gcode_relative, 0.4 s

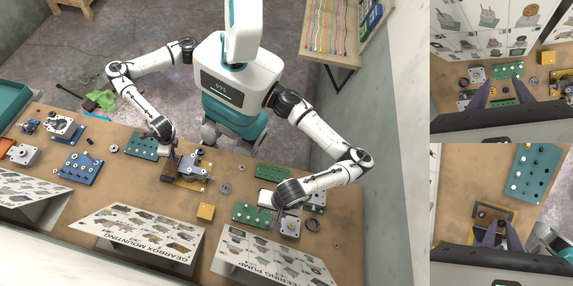R 405 -81 94, 0 0 -100, -87 -50 0, 24. L 400 400 212, 0 0 -100, 35 -94 0, 60. Base. Camera 674 333 1090, -39 -26 -88, -59 81 2

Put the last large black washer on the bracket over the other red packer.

T1 G91 G1 X0.7 Y-0.6 Z-19.2 A0.0 B0.0 C0.0 S21.5
